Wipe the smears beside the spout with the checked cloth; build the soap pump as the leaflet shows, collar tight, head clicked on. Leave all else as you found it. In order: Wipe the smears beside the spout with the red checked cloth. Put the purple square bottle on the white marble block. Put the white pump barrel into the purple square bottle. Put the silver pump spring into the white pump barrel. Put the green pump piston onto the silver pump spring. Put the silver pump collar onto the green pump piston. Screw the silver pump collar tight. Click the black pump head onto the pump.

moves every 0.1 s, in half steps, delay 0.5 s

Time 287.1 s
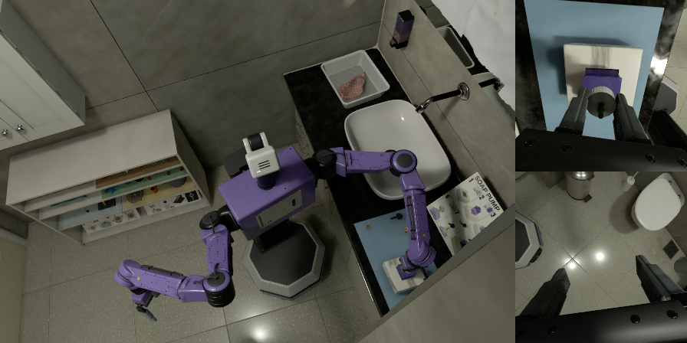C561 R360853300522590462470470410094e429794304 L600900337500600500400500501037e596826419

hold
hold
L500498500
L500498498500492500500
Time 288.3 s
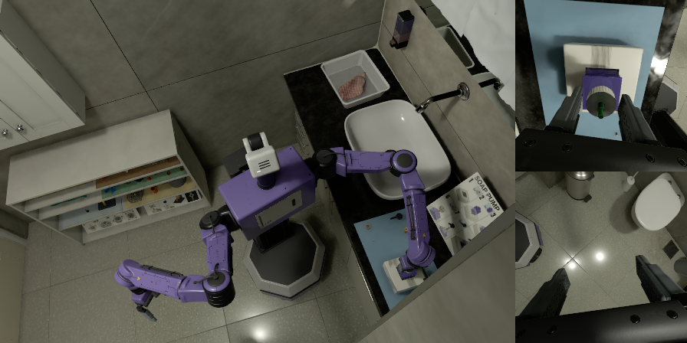C561 R360853300522590462470470410094e429794304 L600900338500600500402500479051e596826419

L500500500500364500500
L500500500500364500500
L500500500500364500500e499490494
L500498500500364500500
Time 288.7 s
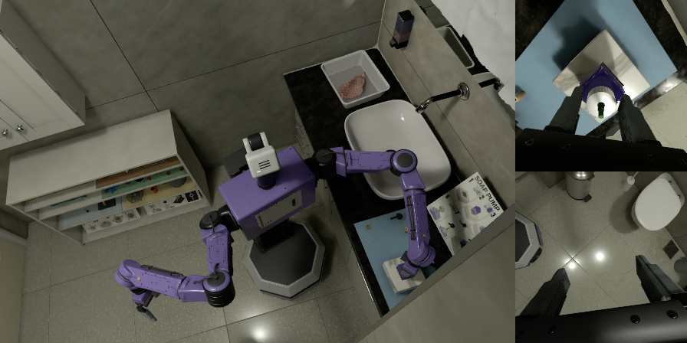C561 R360853300522590462470470410094e429794304 L600900338500600500446500416051e596824419

L500500502500366500500
L500500500500366500500
L500500500500366500500e497484494
L500500500500364500500
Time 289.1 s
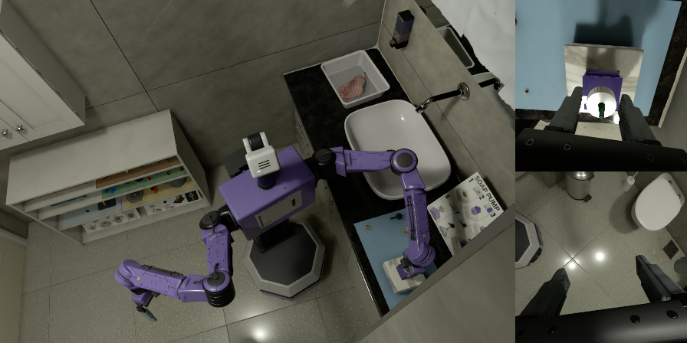C561 R360853300522590462470470410094e429794304 L600900338500600500523500403051e595821418

L500500500500364500500
L500498500500364500500e497486494
L500498500500364500500
L500500500500364500500
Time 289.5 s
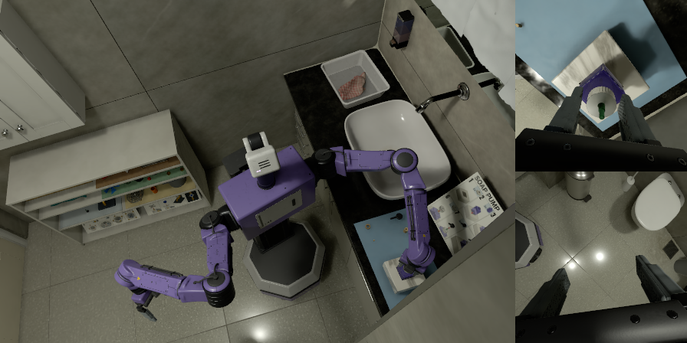C561 R360853300522590462470469410094e429794303 L600900338500600500586500448051e595819417

L500500500500364500500
L498500500500368500500e495480493
L500498500500380500500
L500500500500400500500
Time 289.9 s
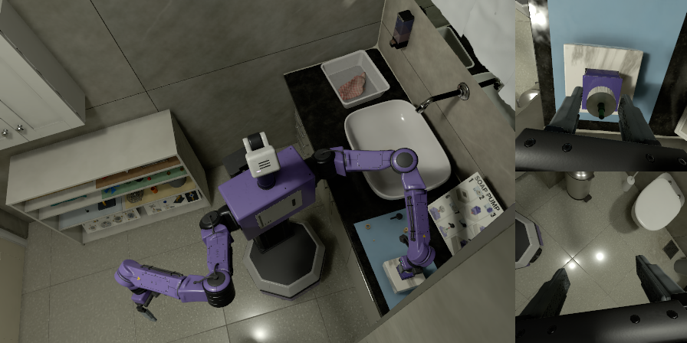C561 R360853300522590462470470410094e429794304 L600900338500600500597500526051e595816416

L500500500500436500500
L500500502500468500500
hold
hold
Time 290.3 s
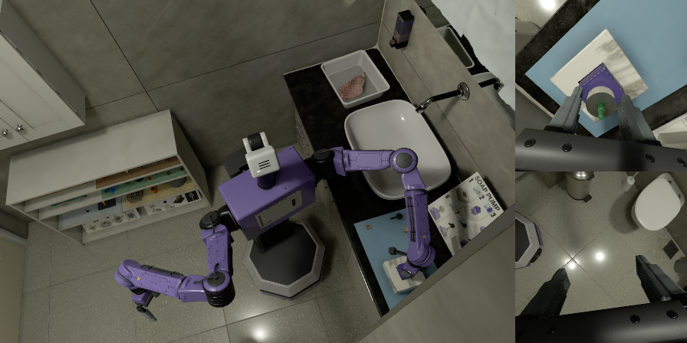C561 R360853300522590462470470410094e429794304 L600900338500600500550499587051e594812414

L500500500
L500500500500500500460
L500500500500500500460
L500500500500500500460
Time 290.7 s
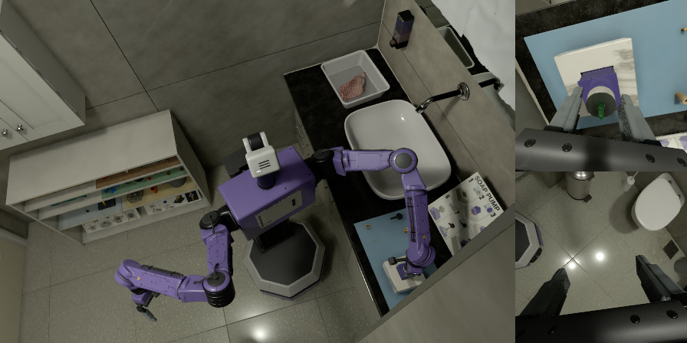C561 R360853300522590462470470410094e429794304 L600900338500600500515500599051e593810413

L500500500500500500490
L500500500500500500490
L500502500500500500490
L500504500500508500500
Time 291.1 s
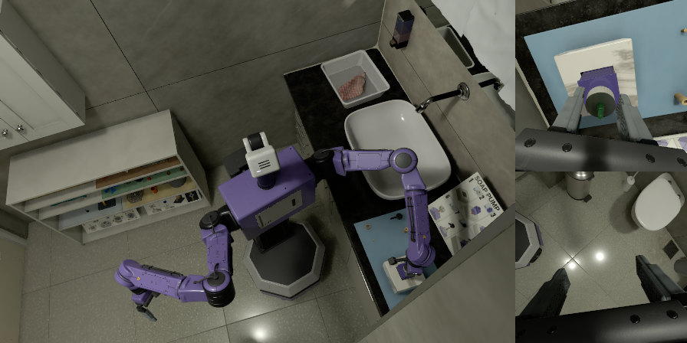C561 R360853300522590462470470410094e429794304 L600900338500600500514500599037e593810413

L500504500500546500500e503512508
L500504500498588500500
L500504502498620500500
L500504502500632500500e508526513
L500504500500636500500
L500504500500636502500
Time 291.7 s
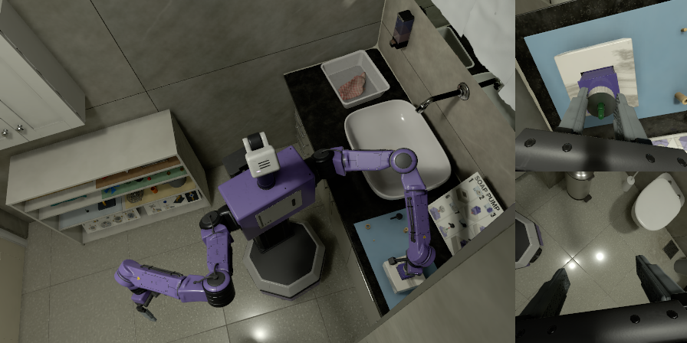C561 R360853300522590462470470410094e429794304 L600900338500600501517499599037e593810413

L500504500500636502500e505526507
L500504502500636500500
L500504502500638500500
L500504502500638502500
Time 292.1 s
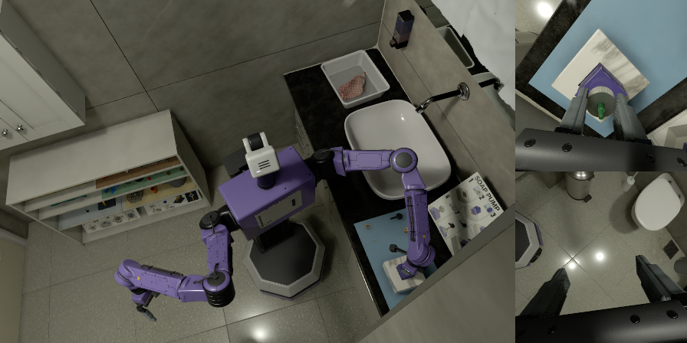C561 R360853300522590462470470410094e429794304 L600900338500600500574500567037e594813415

L500504502500638502500e503518506
L500504502500636502500
L498504502500636502500
L498502502500636500500e503520506
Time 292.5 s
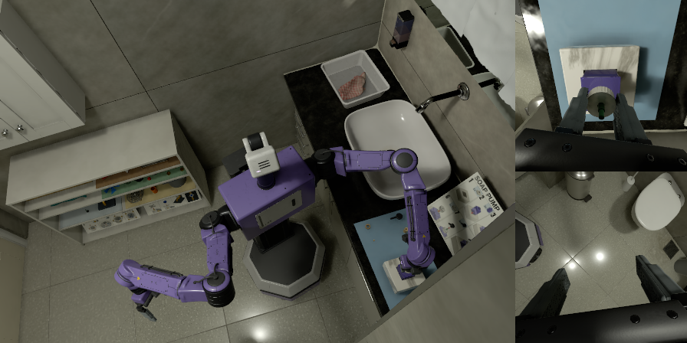C561 R360853300522590462470470410094e429794304 L600900338501600500599499484037e595817417

L498502502502638500500
L500502502502638500500
L500502502502638500500
L500502502502636500500e502518502
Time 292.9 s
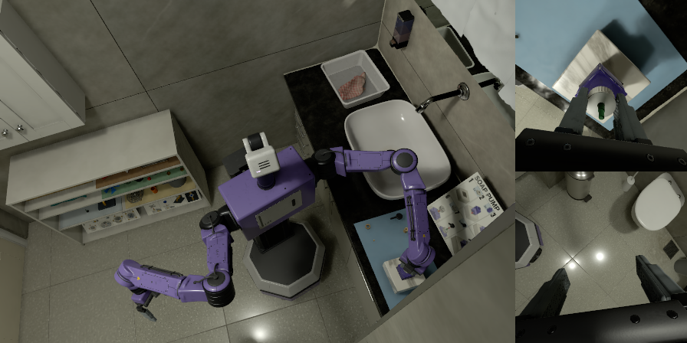C561 R360853300522590462470470410094e429794304 L600900337500600500557500418037e595820417

L500502502502636500500
L500502502502636500500
L500502502500636502500
L500502502500634500500e501514504
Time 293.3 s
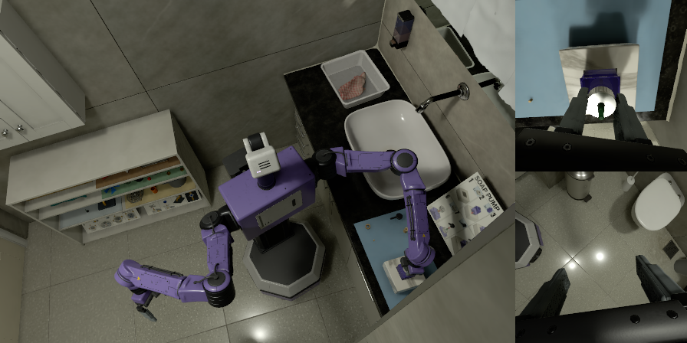C561 R360853300522590462470470410094e429794304 L600900337500600500490500400037e595822418

L500502502500620500500
L500500502500600500500
L500500502500566500500
hold
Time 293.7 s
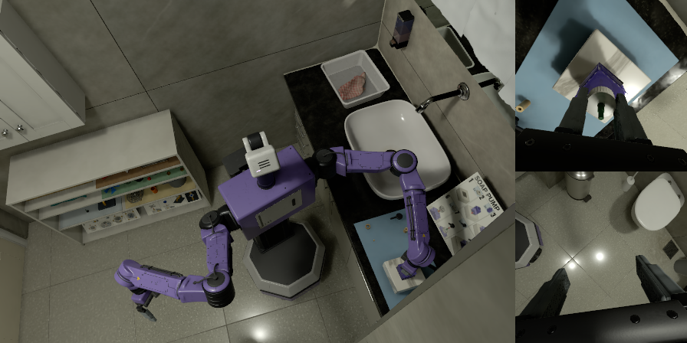C561 R360853300522590462470469410094e429794303 L600901337500600500416500446037e596824419

hold
hold
hold
L500500500502500500514
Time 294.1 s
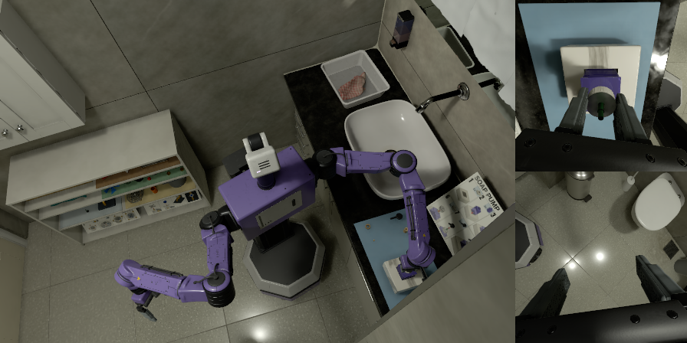C561 R360853300522590462470470410094e429794304 L600901338500600500400500501037e596826419

hold
hold
hold
L498500500500492500500
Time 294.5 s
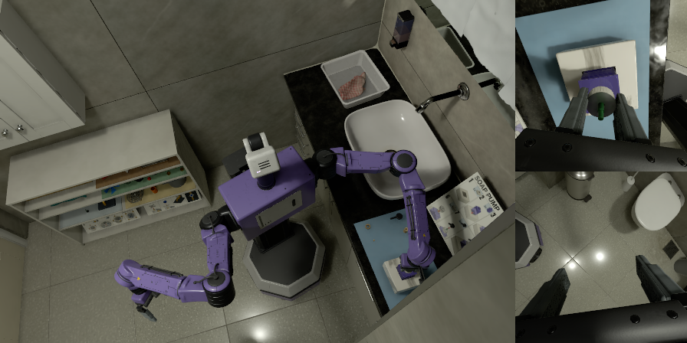C561 R360853300522590462470470410094e429794304 L600901338500600500400500510037e596826419

L500500500500456500500
L500500500500412500500e500498502
L500500500500380498500
L500500500500368498500
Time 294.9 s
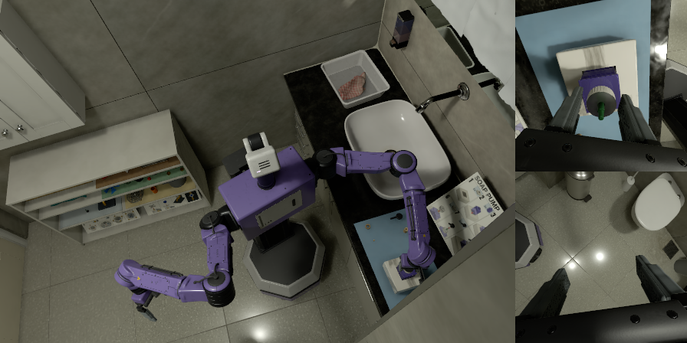C561 R360853300522590462470470410094e429794304 L600901338500600500400500510051e596826419

L500500500500366500500
L500500500500364500500e500492498
L500500502500364500500
L500500500500364500500
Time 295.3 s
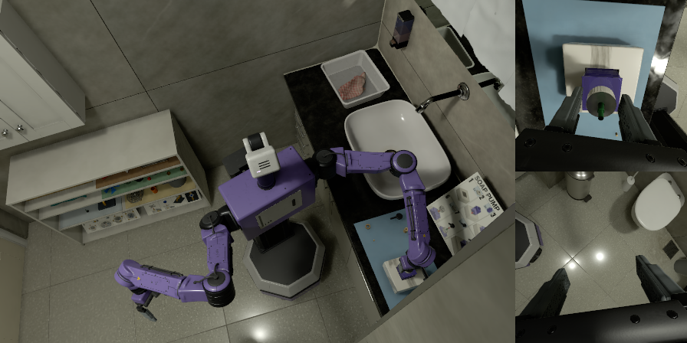C561 R360853300522590462470470410094e429794304 L600901338500600500402500479051e596826419

L500500500500364500500
L500500500500364500500
L500498500500364500500e499490494
L500498500500364500500
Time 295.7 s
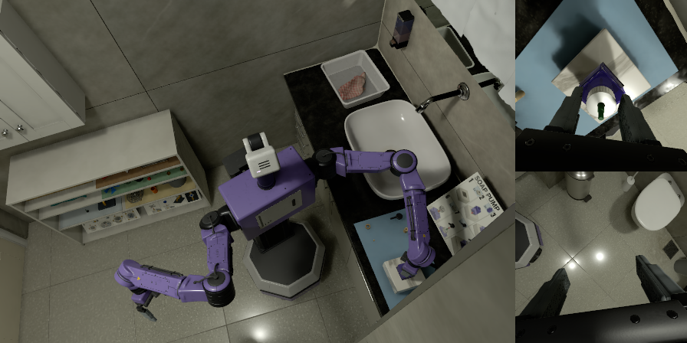C561 R360853300522590462470470410094e429794304 L600901338500600500446500416051e596824418

L500500502502364500500
L500500502500364500500
L500500500500364500500e497484494
L500500500500364500500
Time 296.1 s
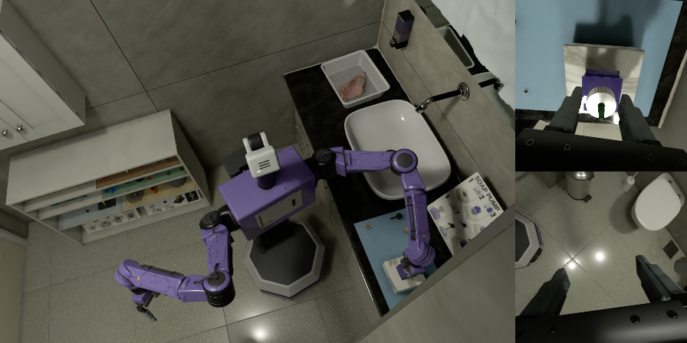C561 R360853300522590462470470410094e429794304 L600901338500600500523500403051e595821418

L500500500500364500500e497486494
L500498500500364500500
L500500500500364500500e497484492
L500500500500364500500
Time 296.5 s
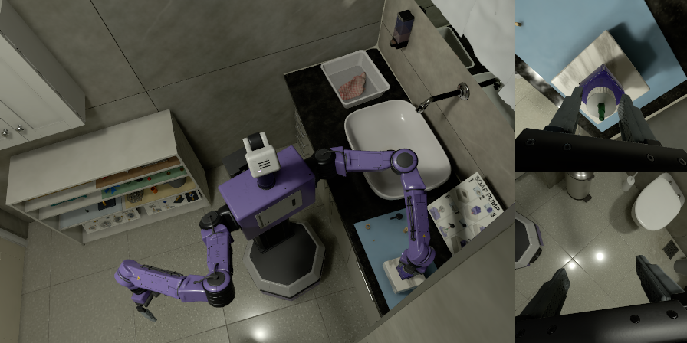C561 R360853300522590462470470410094e429794304 L600901338500600500586500449051e595819417

L500500500500364500500
L500498500500366500500e495480491
L500498500500380500500
L500500500500400500500
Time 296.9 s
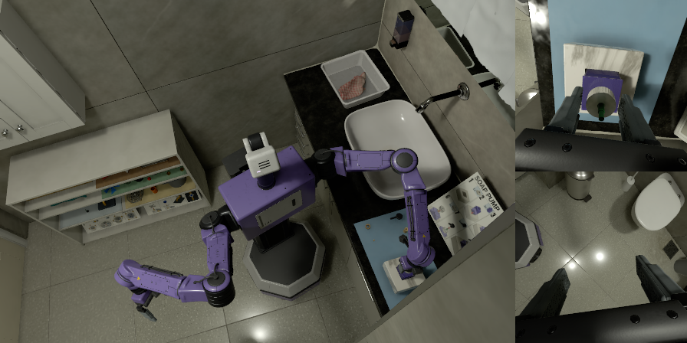C561 R360853300522590462470469410094e429794304 L600901338500600500596500527051e595816416

L500500500500436500500
L500500500500468500500
hold
hold
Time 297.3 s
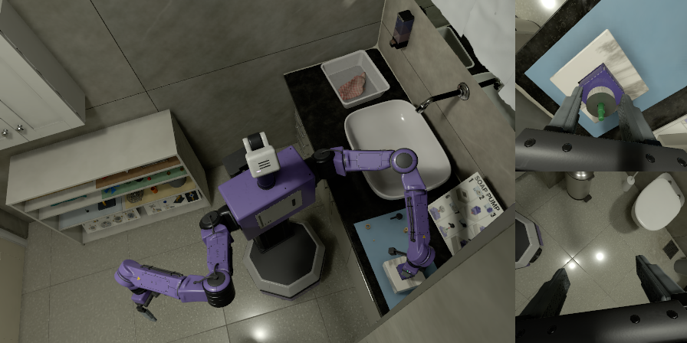C561 R360853300522590462470470410094e429794304 L600901338500600500548500588051e594812414

hold
L498500502500500500460
L498500502500500500460
L500500500500500500463
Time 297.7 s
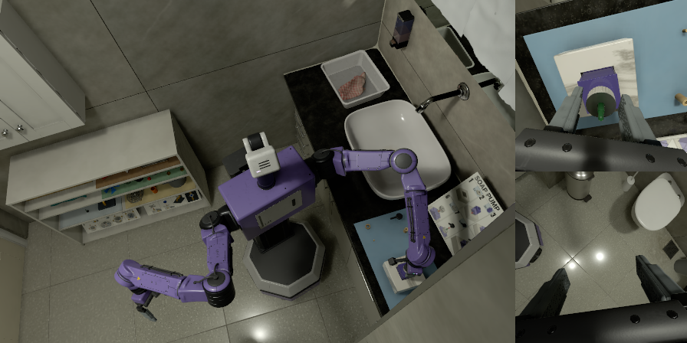C561 R360853300522590462470470410094e429794304 L600901338500600500513500599051e593810413

hold
L500502500
L500504500
L500506500500524500500
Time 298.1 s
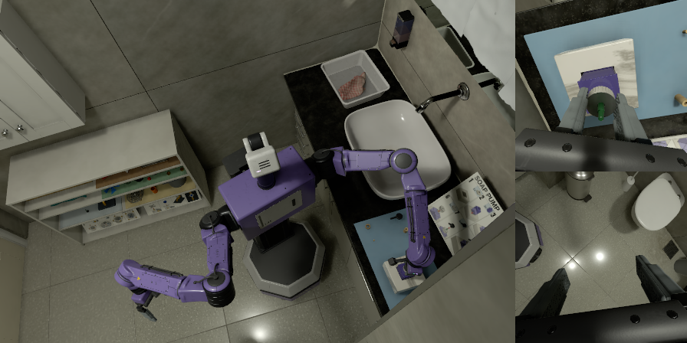C561 R360853300522590462470470410094e429794304 L600901338500600500513500599037e593810413

L500506500500566500500e505520509
L500506500500606502500
L500506502500628502500
L500506502500634502500e506522511
L500506502500636500500
L500504502500636500500e506524513
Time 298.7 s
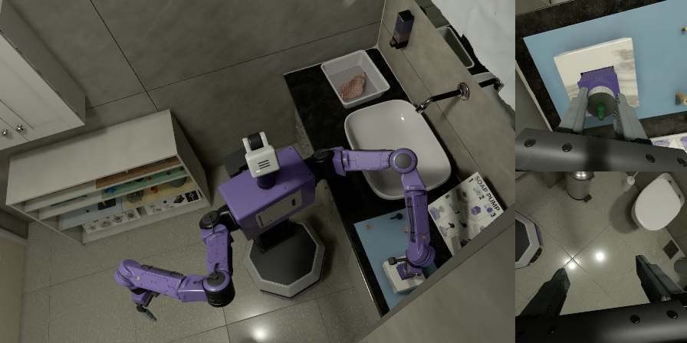C561 R360853300522590462470470410094e429794304 L600901338500600500526500597037e593811413

L500504502500636500500
L500504502500636502500
L500504502500638502500e505524505
L500504500500638500500
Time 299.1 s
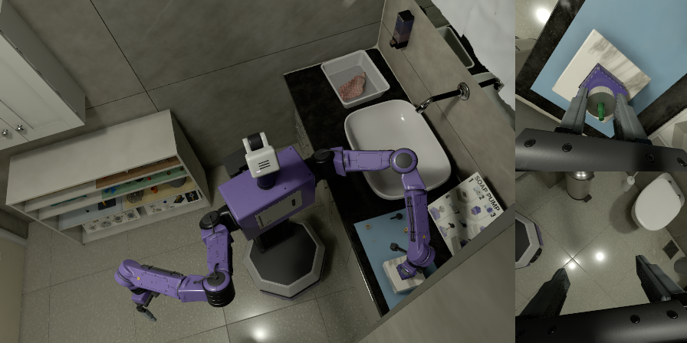C561 R360853300522590462470470410094e429794304 L600901338500600500580500560037e594814415

L500504500500638500500
L500504502500636500500
L500504502500636500500e503520504
L500504502500636500500
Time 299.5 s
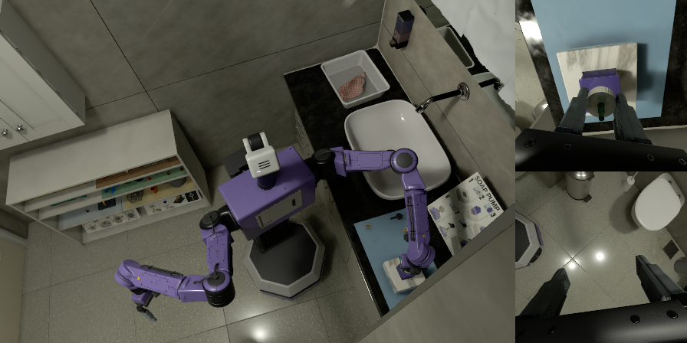C561 R360853300522590462470470410094e429794304 L600901338500600500597500475037e595818417

L500504502502638500500
L500502502500638500500
L500502502500638500500e501516506
L500502502500636500500
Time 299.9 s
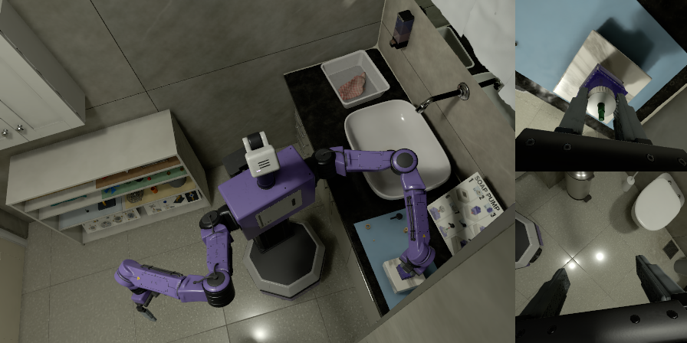C561 R360853300522590462470469410094e429794303 L600901338500600500558500419037e595820417

L500502502500636500500
L500502502500636500500
L500502502500636500500e502516502
L500502502500626500500
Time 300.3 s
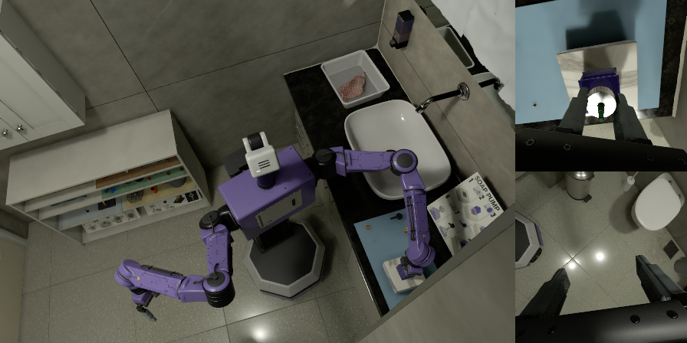C561 R360853300522590462470470410094e429794304 L600901338500600500472500404037e596823418

L500502502500612500500
L500502500500584500500
L500502500500548500500
hold
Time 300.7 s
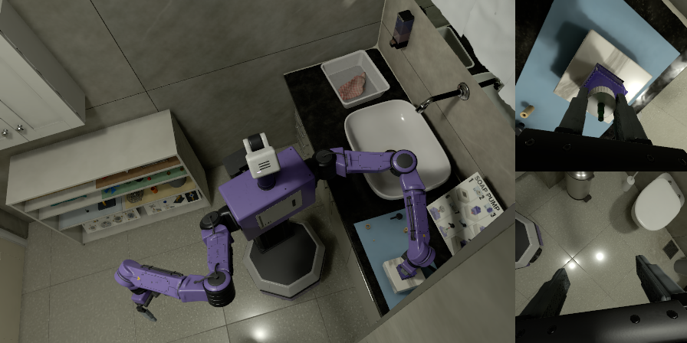C561 R360853300522590462470469410094e429794304 L600901338500600500417500445037e596824419

hold
hold
hold
L500502502500500500514
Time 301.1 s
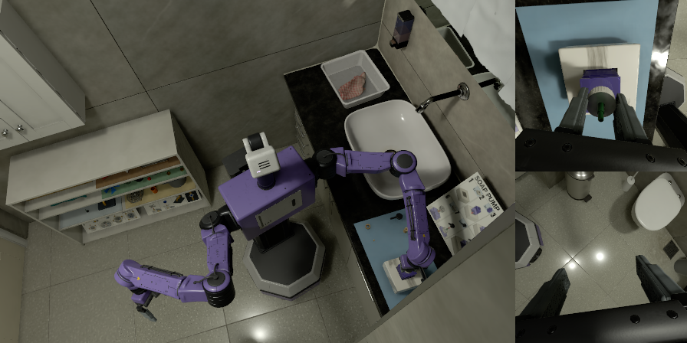C561 R360853300522590462470470410094e429794304 L600901338500600500400500503037e596826419

hold
L500500500
hold
L500498498500476500500
L500498500500434500500e500496500
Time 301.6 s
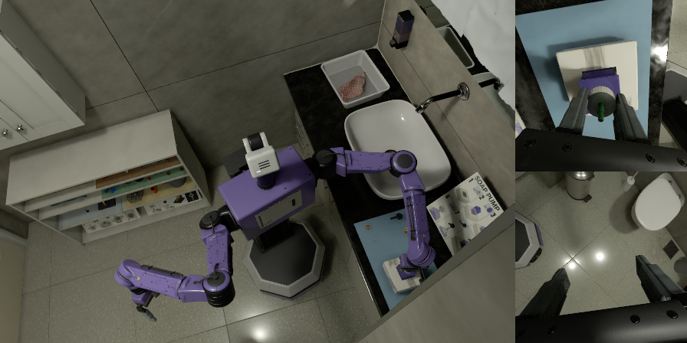C561 R360853300522590462470470410094e429794304 L600901338500600500400500508037e596826419

L500500500500394500500
L500500500500374500500
L500500500500366500500e500490498
L498500500500366500500
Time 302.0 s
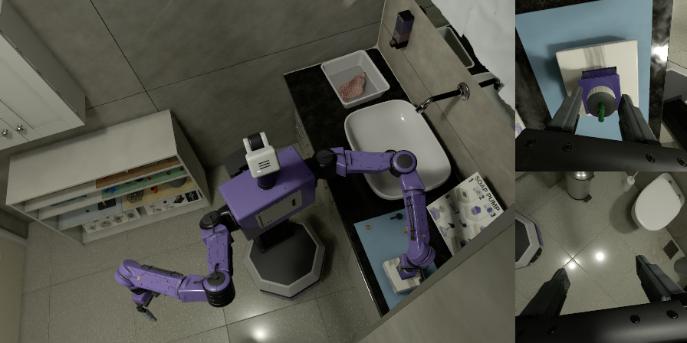C561 R360853300522590462470470410094e429794304 L600902338500600500400500507051e596826419

L498500500500364500500
L500500500502364500500e499492494
L500498500502364500500
L500500500502364500500
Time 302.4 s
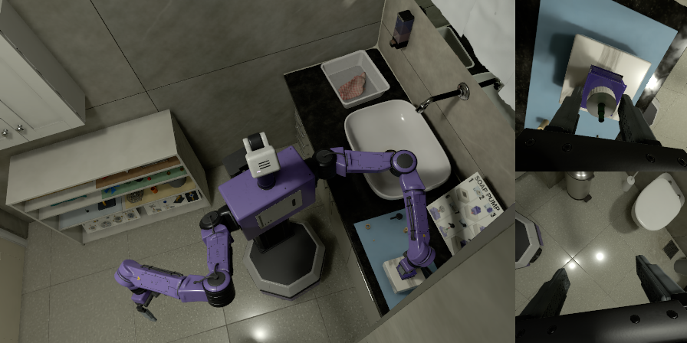C561 R360853300522590462470470410094e429794304 L600901338500600500413500451051e596825419

L500500500500366500500
L500500500500366500500e499490494
L500498500500366500500
L500500500500364500500
